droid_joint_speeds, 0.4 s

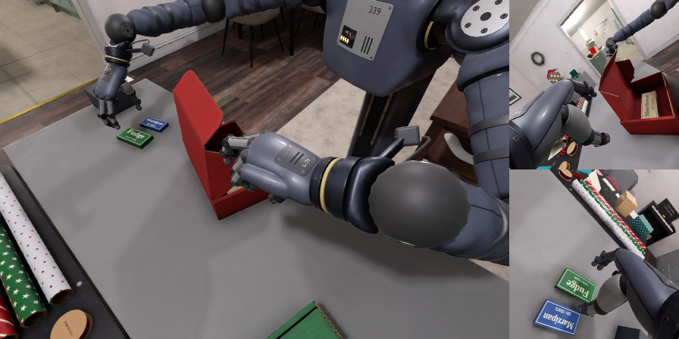R joints 71 46 -64 71 81 -59 -13, 693 -292 88, 0 0 -100, 85 52 0, 77, tips 15 1 124, 24 92 125, 7 92 126, -10 40 66, -21 39 60. L joints 38 47 -11 102 104 -72 -38, 547 207 225, 20 -49 -85, -33 78 -53, 75, tips 15 -1 124, 24 -92 126, 6 -91 125, -10 -40 66, -21 -39 60. Torso joints 592. Base. Camera 659 429 526, -30 -58 -75, -86 50 -5

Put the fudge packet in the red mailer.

[-0.21, -0.13, 0.01, -0.20, -0.03, 0.22, -0.17, 0.36, 0.000, 0.021, 0.000, 0.000, -0.022, 0.000, 0.000, -0.022, 0.000, 0.000, 0.000, 0.000, 0.000, 0.000, 0.000, 0.00, 0.00, 0.00, 0.00, 0.00, 0.00, 0.00, 0.21, 0.000, 0.000, 0.000, 0.000, 0.000, 0.000, 0.000, 0.000, 0.000, 0.000, 0.000, 0.000, 0.000, 0.000, 0.000, 0.000, 0.000, 0.000, 0.000]
